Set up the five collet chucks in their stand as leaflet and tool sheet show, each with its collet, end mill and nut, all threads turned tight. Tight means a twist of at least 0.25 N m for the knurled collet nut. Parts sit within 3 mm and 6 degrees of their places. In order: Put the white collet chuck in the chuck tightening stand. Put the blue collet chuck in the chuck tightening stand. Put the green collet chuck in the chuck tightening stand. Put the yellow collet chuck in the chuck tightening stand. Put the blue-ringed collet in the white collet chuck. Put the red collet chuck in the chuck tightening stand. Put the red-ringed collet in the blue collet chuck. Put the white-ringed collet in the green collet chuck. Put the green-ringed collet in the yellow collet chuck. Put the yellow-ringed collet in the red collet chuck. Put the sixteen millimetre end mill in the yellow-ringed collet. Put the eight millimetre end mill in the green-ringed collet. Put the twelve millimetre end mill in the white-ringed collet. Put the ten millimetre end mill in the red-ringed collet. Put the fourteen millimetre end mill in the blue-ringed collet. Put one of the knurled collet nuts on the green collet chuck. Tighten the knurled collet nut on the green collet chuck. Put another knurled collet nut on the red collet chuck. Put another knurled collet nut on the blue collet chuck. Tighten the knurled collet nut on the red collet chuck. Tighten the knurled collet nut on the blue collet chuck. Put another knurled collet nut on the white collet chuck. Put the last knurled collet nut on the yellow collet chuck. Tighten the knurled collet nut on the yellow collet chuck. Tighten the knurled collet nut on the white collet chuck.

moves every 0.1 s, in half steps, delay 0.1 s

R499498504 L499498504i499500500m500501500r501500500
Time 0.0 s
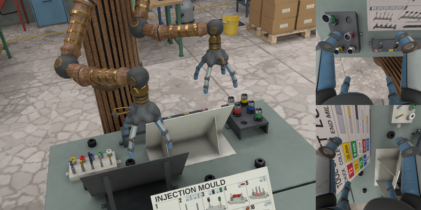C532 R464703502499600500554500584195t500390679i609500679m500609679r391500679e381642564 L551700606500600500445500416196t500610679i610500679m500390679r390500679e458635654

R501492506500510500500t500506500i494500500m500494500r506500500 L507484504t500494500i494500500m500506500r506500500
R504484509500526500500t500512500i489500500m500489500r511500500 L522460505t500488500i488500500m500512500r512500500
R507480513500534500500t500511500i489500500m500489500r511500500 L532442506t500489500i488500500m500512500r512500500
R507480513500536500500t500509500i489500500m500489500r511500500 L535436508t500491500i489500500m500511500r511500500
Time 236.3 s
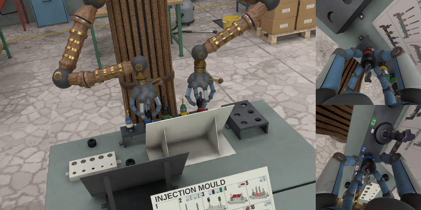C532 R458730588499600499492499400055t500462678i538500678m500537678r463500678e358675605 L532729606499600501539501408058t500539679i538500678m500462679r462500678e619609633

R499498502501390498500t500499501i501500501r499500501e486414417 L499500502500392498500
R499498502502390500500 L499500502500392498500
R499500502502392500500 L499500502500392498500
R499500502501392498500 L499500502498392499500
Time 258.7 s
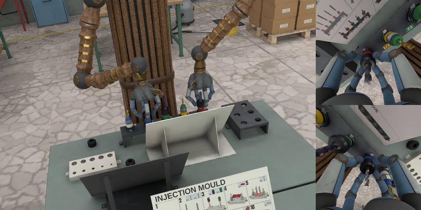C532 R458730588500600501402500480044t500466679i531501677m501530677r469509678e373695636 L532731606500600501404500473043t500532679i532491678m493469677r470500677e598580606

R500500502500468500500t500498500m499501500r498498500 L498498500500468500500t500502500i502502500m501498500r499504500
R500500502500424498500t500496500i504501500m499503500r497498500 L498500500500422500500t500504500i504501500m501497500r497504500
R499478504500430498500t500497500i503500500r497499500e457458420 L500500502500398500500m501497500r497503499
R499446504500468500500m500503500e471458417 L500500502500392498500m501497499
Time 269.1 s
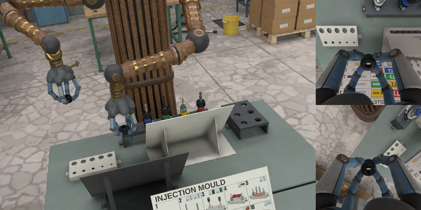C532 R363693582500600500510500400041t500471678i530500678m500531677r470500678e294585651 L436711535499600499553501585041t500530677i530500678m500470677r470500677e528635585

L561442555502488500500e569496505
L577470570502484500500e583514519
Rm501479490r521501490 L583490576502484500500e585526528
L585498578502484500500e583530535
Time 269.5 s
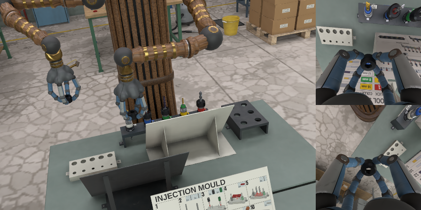C532 R363693582500600500510500400041t500471678i530500678m500531677r470500678e294585651 L449701547499600499545501589041t500530677i530500678m500470677r470500677e544634587

L583502578503484497500e580530540
L583504576504482499500e577528545
L583504578504482499500e578528551
L583504576502484500500t500480489i468501482m501528484r531500482e577526555
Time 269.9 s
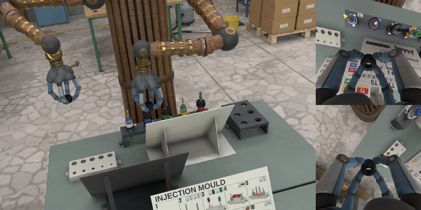C532 R363693582500600500510500400041t500471678i530500678m500531678r470500678e294585651 L467701563499600499533501594041t500530677i530500678m499470677r470500677e564640596

L583504576501484498500e580502548
L583502578501484498500e583480543
L585502578504484499500e581488554
L585504578504482499500e576506568
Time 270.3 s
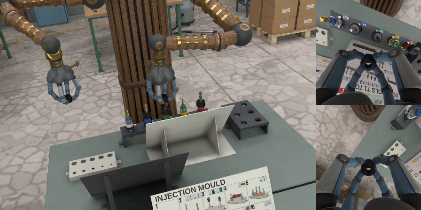C532 R363693582500600500510500400041t500471678i530500678m500531678r470500678e294585651 L485702579500600498522502598041t500530677i530500678m500470677r470500677e583642608

L583506576504482499500e573512577
L578512573502484500500e565510579
L570518565502486500500
L548524546
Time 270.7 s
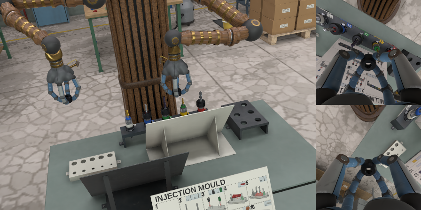C532 R363693582500600500510500400041t500471678i530500678m500531678r470500678e294585651 L502704595499600499509501600041t500530677i530500678m500470677r470500677e600643625

L525526525501496498500
L511518512
L506510507502498500500
hold
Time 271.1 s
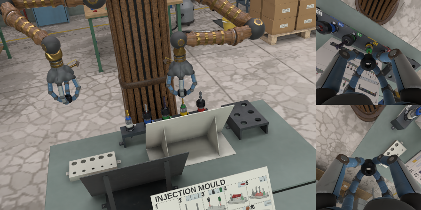C532 R363693582500600500510500400041t500471678i530500678m500531678r470500678e294585651 L507709599500600499506501600041t500530677i530500678m500470677r470500677e605645634

hold
hold
hold
hold
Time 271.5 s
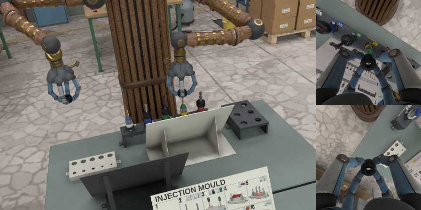C532 R363693582500600500510500400041t500471678i530500678m500531678r470500678e294585651 L508709599500600500506500600041t500530677i530500678m500470677r470500677e605646635

L501500504
hold
hold
hold
R536504503500488500500t500513494i480501490m501480490r520501490 L501522504t500482491i472501485m501524488r527501485
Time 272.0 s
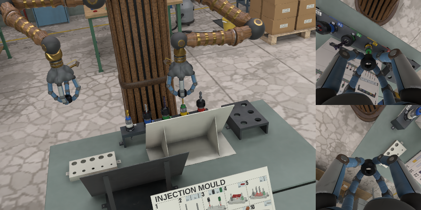C532 R363693582500600500510500400041t500471678i530500678m500531678r470500678e294585651 L507709600500600500506500600041t500530677i530500678m500470677r470500677e605646635

R569512504500476500500 L501544504t500484492i474501487m501522489r525501487
R585518502500468500500t500512494i481501491m501481491r519501491 L502552501t500486493i476501488m501520491r523501488
R587518501500466500500 L502546501i477501489m501518491r521501489
R588518505500468500500e526528405 L501544504t500487494i478501489m500517492r520501490e495510505
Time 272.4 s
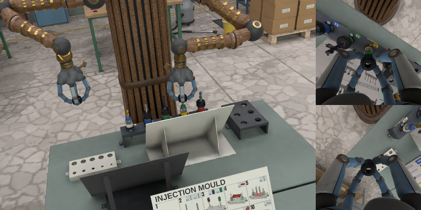C532 R377696582500600501528501404041t500471678i530500678m500531678r470500678e296590640 L507719600500600500505500600041t500530677i531500678m500470677r470500677e605648637

R588516505498468500500e531526402 L501544504t500488494i479501490
R588516505498466500500m500482491r518501491 L501540504m500516492r519501490
R588516505500466500500 L501534504i480501491m500516493r519501491
R587516503500468498500i482501491 L501520504t500488495r518501491
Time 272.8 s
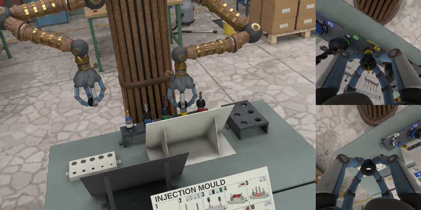C532 R396701582499600500551500414041t500471678i530500678m500532678r470500678e302596619 L507728600500600500506500600042t500531677i531500678m500470677r470500677e604651639

R587518503500468498500r518501492 L500508502500508500500
R588518505500468500500 L500504502500546500500
R585518504500468500500e572528406 L500504502500586500500i481501491m501515493e511430444
R587518503500466498500e575524413 L500504502500606500500
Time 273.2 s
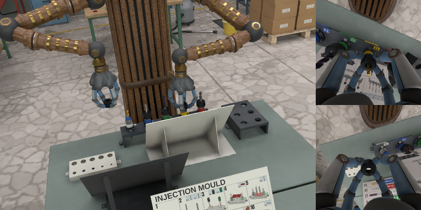C532 R415705583500600500571500429041t500471678i530500678m500532678r469500678e315605598 L507730600500600500528500596042t500531678i530500678m499470677r470501678e604649637

R583516502500468498500 L500504502500610500500
R569512505500474500500 L500502502500612500500
R550508504500480500500 L500502502500612500500
R532504504500488498500 L500504502500610500500e483416438
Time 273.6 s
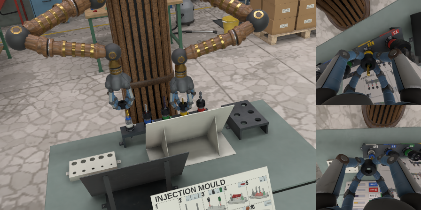C532 R431709583499600500585501447041t500471678i530500678m500532678r469500678e330610581 L507730600500600500590500544042t500531678i530500678m499470677r470501677e605631622

R517500504500494498500 L500504502500602500500
L500502502500564500500t500489494i481502491m502514493
hold
L500502502500504502500
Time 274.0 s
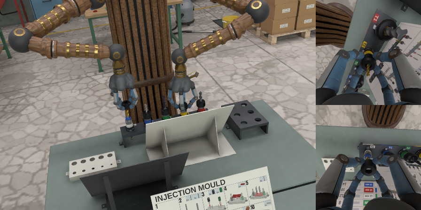C532 R434710583500600500587500450041t500471678i530500678m500532678r469500678e335611578 L507730600500600500599500487042t500531677i531500678m500470677r470501677e601616612

hold
hold
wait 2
R500500502
R499500502
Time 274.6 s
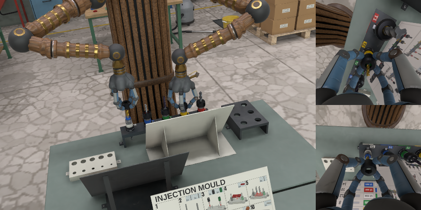C532 R435710583500600500587500450041t500471678i530500678m500532678r469500678e334611578 L507730600500600500599500486042t500531677i531500678m500470677r470501677e601616612

hold
hold
hold
R499520502 L500502502500546500500
